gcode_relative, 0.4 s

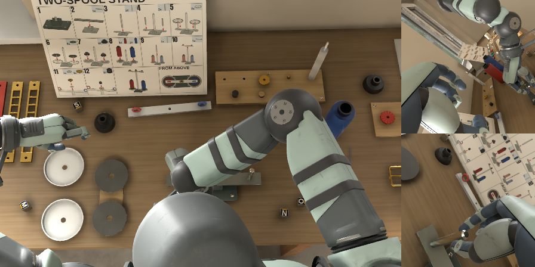R 373 89 871, 0 0 -100, 94 34 0, 6, tips 11 27 104, 14 52 105, 6 38 58, -9 35 52. L 383 279 1073, 9 -41 -91, -19 89 -42, 28, tips 13 -11 90, 13 -67 91, 5 -36 62, -8 -34 55. Base. Camera 77 30 1935, 35 0 -94, -3 -100 -1

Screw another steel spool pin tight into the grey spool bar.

T1 G91 G1 X0.0 Y0.0 Z0.0 A0.0 B0.0 C0.0 S0.0
T1 M100 (thumb) -8.4 6.5 0.1
T1 M100 (index) 8.8 -6.2 0.0
T2 G91 G1 X0.0 Y0.0 Z0.0 A0.0 B0.0 C0.0 S27.5
